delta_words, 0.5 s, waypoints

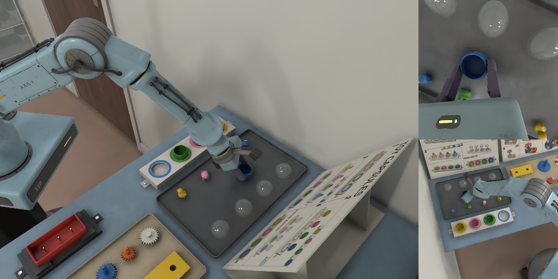R 87 711 555, 52 85 -11, -20 0 -98, 48. Base. Camera 742, -1 71 70, 100 1 0

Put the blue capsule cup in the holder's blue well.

R left 5 up 10 tipaway 0 close 4 B500500500
